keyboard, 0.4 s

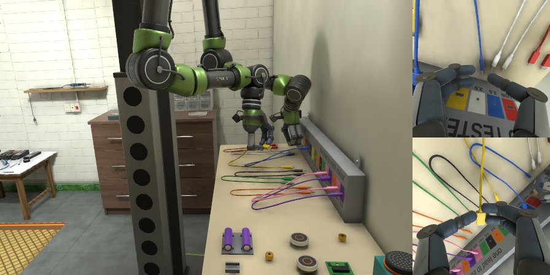R 176 329 1007, 34 92 22, 59 -38 71, 8, tips 0 -15 128, 12 8 130, -12 12 130. L 310 378 1184, 4 100 -1, -16 2 99, 19, tips 0 18 129, 12 -17 131, -12 -17 130. Base. Camera 1225, -1 27 96, 100 5 0

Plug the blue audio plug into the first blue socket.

R> x8 L> a3 f23 s1 j2 x1
